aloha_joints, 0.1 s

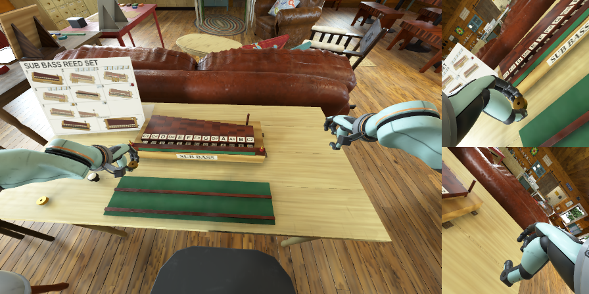R joints 34 78 -19 126 77 -86 77, 491 -309 961, 10 0 -99, 99 0 10, 29, tips 13 11 91, 13 67 91, 5 37 62. L joints 50 100 -59 141 60 -65 98, 403 315 895, 0 0 -100, -100 -5 0, 19, tips 12 -23 104, 21 -55 106, 5 -54 105. Torso joints 215. Base. Camera 156 5 1330, 61 4 -79, 6 -100 -1
[0.866, 1.749, -1.034, 2.456, 1.040, -1.134, 1.705, 0.24, 0.012, -0.023, 0.104, 0.021, -0.055, 0.106, 0.005, -0.054, 0.105, 0.595, 1.363, -0.325, 2.204, 1.342, -1.500, 1.353, 0.35, 0.013, 0.011, 0.091, 0.013, 0.067, 0.091, 0.005, 0.037, 0.062, 0.215, 0.000, 0.000, 0.000]

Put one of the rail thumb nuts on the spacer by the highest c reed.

[1.019, 1.564, -1.058, 2.399, 1.168, -1.334, 1.748, 0.05, 0.015, -0.039, 0.099, 0.019, -0.046, 0.103, 0.005, -0.046, 0.102, 0.585, 1.346, -0.312, 2.201, 1.340, -1.512, 1.346, 0.35, 0.013, 0.011, 0.091, 0.013, 0.067, 0.091, 0.005, 0.037, 0.062, 0.216, 0.000, 0.000, 0.000]
